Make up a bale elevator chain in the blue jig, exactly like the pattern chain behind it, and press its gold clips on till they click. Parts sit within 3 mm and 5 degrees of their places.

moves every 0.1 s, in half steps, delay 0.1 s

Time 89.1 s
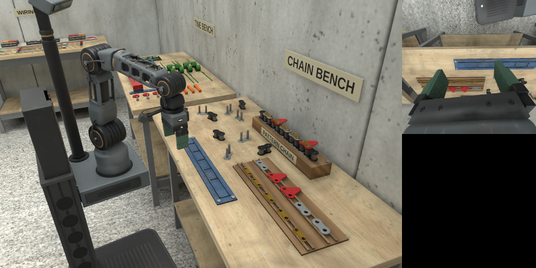C529 R473632480501600500451501587094e404573529

hold
R500494500
R500480500e500482500
R500464500e500464500
R500452500e500454500
R500452500e500456500
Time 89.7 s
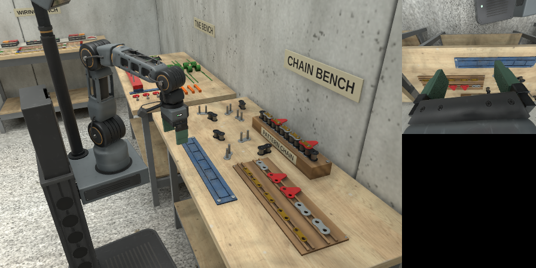C529 R473626480501600500451501587094e404569529

R500456500e500458500
R500468500e500458500
R500484500e502474500
hold
hold
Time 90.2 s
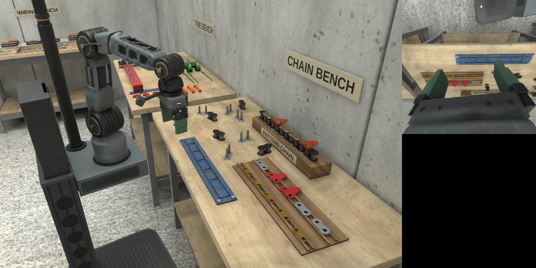C529 R473618480501600500451501587094e404559529

hold
hold
hold
B494500507
B484500519
B471499536
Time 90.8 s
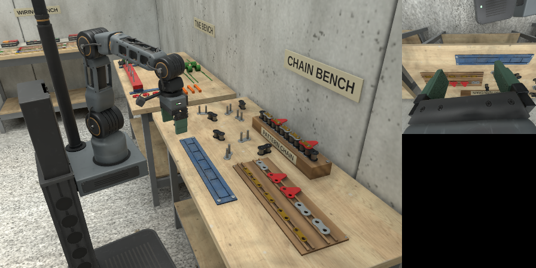C529 R472618481501600499450501587094e403559529

R496498500 B460498550
B451497560
R500500500 B443497567
B439496571
B438496573
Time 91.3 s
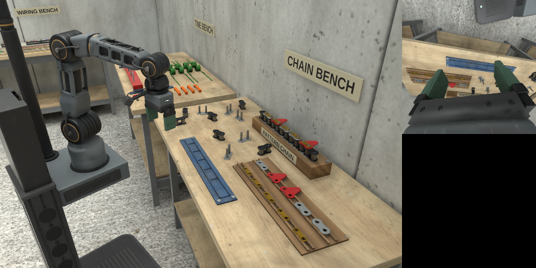C529 R459618486501600500433501575094e384559520

B441496571
B445496565
B452497556
B461498543
B473499529
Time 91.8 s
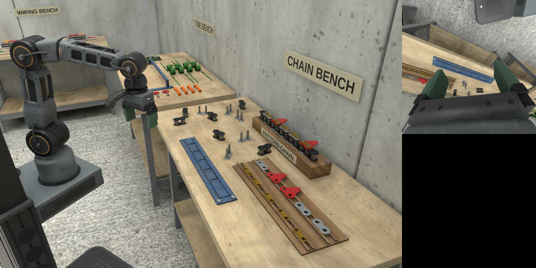C529 R443618488501600500417501556094e361559503

R502500501 B486499517
B499500509
B513500515
B527500531
B539501548
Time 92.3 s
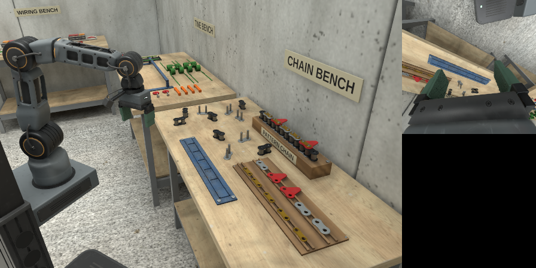C529 R442618493501600500414501551094e357559499

B549503562
R500500503 B557504570
B561504572
B562504571
B559504569
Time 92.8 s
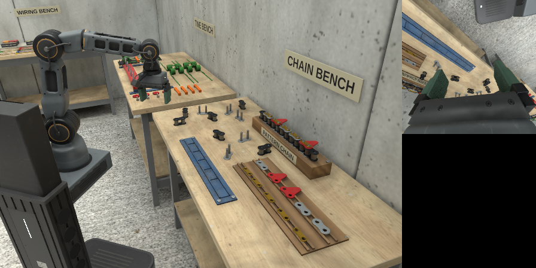C529 R450618543501600500404501529094e366559527

R499500501 B552503561
B544503550
B533502536
B519501520
R500498493
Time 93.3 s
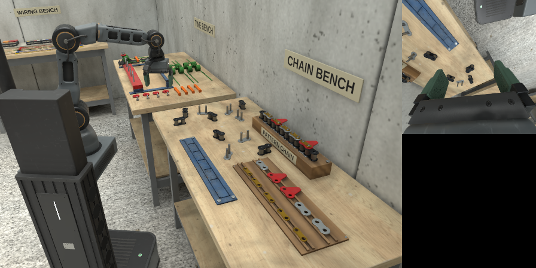C529 R447618585501600500401501510094e368559555

hold
hold
hold
hold
hold
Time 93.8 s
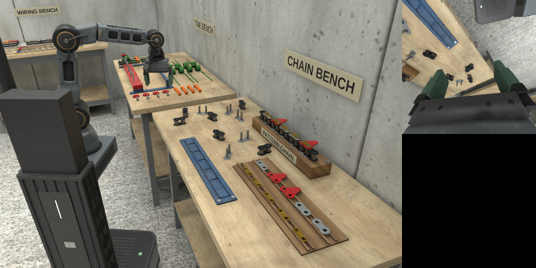C529 R447618585501600500401501510094e368559556

hold
R500500500
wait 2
B500500499
B502500493
B506500485
B509500474
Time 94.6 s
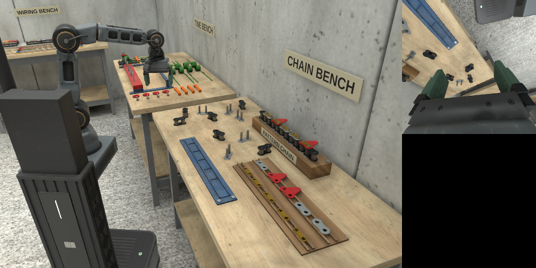C529 R448618584501600501401501511094e368559557

B512500465
B515499456
R502500499 B518499449
B521499442
B523499436
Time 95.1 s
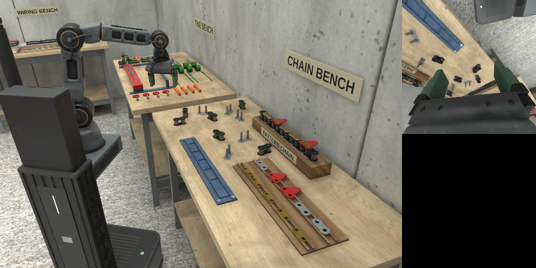C529 R454618579501600500403501524094e371559562

B525498429
B526498424
B528498421
R500500500 B530497418
B531497415
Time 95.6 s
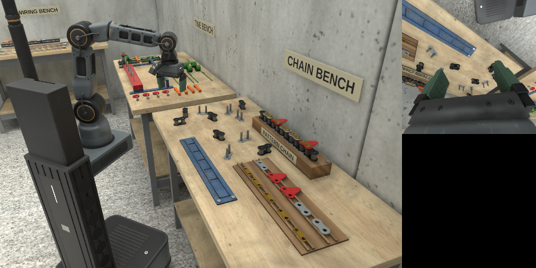C529 R464618566501600500412501547094e380559571

B530497415
B530497417
B530497417
B529497421
B528497425
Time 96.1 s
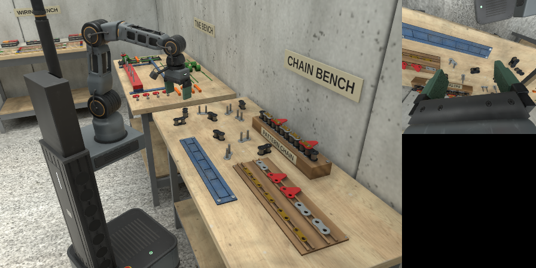C529 R472618548501600500431501573094e393559578

B527497429
B525498434
B523498440
B520498446
R500500500 B518498451
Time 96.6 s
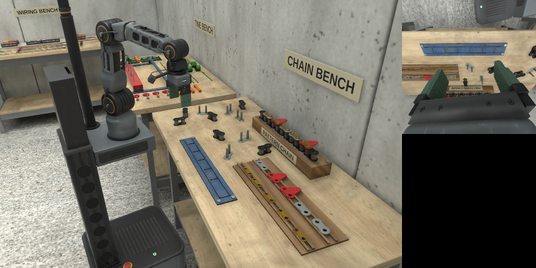C529 R474618531501600500453501588094e406559581

B515499460
B512499468
B509499476
B506499483
R502500502
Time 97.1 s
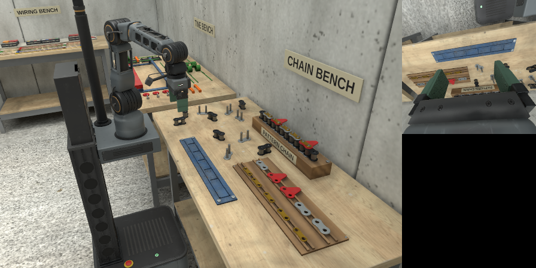C529 R473618522501600499466501594094e413559582

hold
hold
hold
R500500500
hold
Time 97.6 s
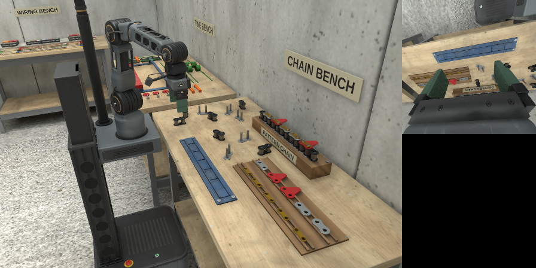C529 R473618522501600499467501594094e413559581

hold
hold
R509508521500498500500 B500500500
R517516544500496500500
R529524569500492500500
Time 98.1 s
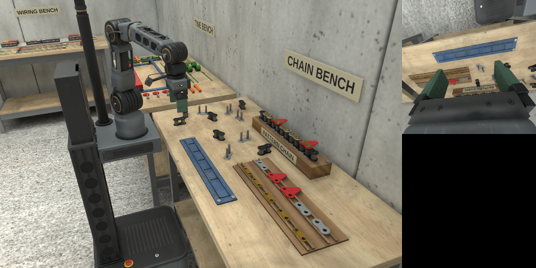C529 R473619523501600499466501594094e413559582

R536530584500490500500
R539534592500490500500
R538534594500488500500
R538534596500488500500
R540534594502488500491
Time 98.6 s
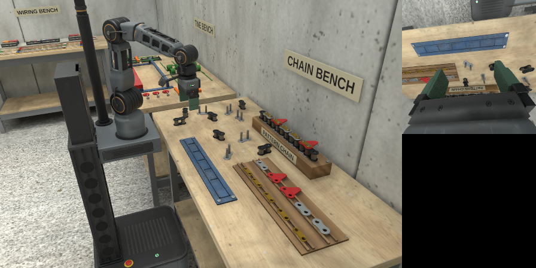C529 R483627545501600499458501591094e410559586

R540536594502486500500
R540536594500486500479
R540534594500486500500
R540534594502486500474
R542534594502486500500
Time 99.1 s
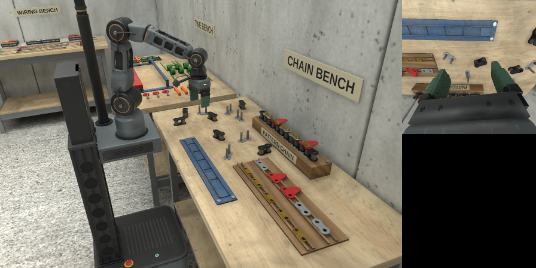C529 R493636571500600499447501585079e414559586

R540534594500486500481
R540534594500486500500
R542536594502486500486
R542536594502486500500
R542534594502486500494
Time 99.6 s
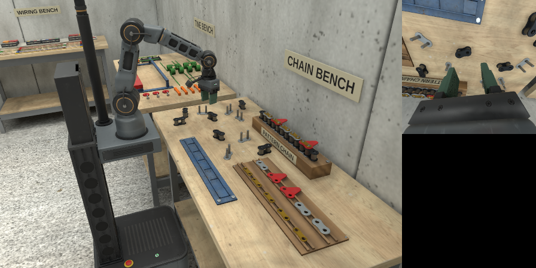C529 R503645596500600499437501577042e427561590

R542534594502486498500
R542536596500486498500
R542536596500486500500
R542536596502486500500
R542536596502486500500
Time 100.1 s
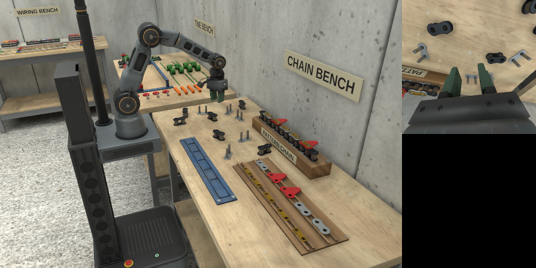C529 R514655621500600499427501569036e442568599

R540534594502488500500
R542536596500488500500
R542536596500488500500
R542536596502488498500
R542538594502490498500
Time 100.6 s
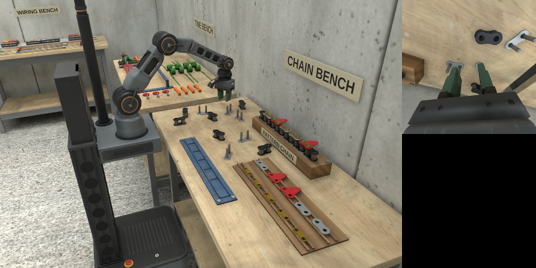C529 R524664647499600499420500560036e455580612

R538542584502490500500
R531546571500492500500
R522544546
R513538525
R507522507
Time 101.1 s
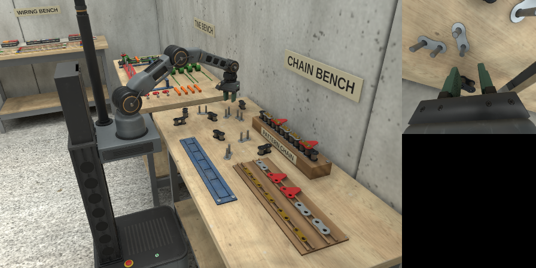C529 R533675667500600499415500553036e465599625

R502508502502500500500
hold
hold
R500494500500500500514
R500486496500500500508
